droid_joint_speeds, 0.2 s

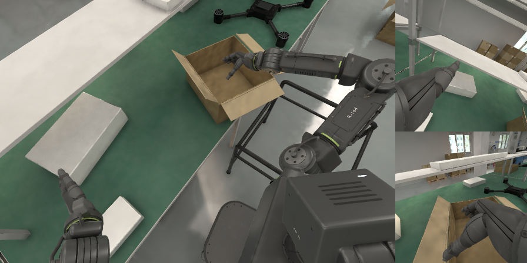R joints 48 122 -59 118 75 -24 98, 425 -524 343, 61 39 -69, 51 -86 -2, 81, tips 13 -10 103, 18 89 104, 3 90 105, -11 90 102, -24 88 86. L joints 101 51 -70 116 73 -62 118, 527 65 505, 23 -85 -48, -94 -32 14, 24, tips 47 -87 62, 22 -118 85, 3 -129 85, -15 -122 82, -33 -102 73. Torso joints 680. Camera 229 63 979, 24 -39 -89, -89 -46 -4

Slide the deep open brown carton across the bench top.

[-0.24, -0.30, -0.27, -0.47, 1.12, 0.34, -1.89, 0.00, 0.000, 0.000, 0.000, 0.000, 0.000, 0.000, 0.000, 0.000, 0.000, 0.000, 0.000, 0.000, 0.000, 0.000, 0.000, 0.00, 0.00, 0.00, 0.00, 0.00, 0.00, 0.00, 0.71, 0.000, 0.000, 0.000, 0.000, 0.000, 0.000, 0.000, 0.000, 0.000, 0.000, 0.000, 0.000, 0.000, 0.000, 0.000, 0.000]
